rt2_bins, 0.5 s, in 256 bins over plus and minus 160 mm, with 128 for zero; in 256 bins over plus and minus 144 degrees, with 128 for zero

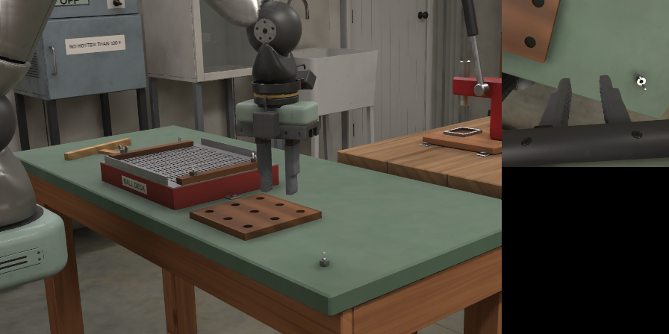R 351 -361 97, 0 0 -100, 41 -91 0, 30. Base. Camera -276 -1129 369, 58 78 -24, 79 -61 -5

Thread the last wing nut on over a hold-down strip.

0 123 57 105 128 128 147 186 128 128 128
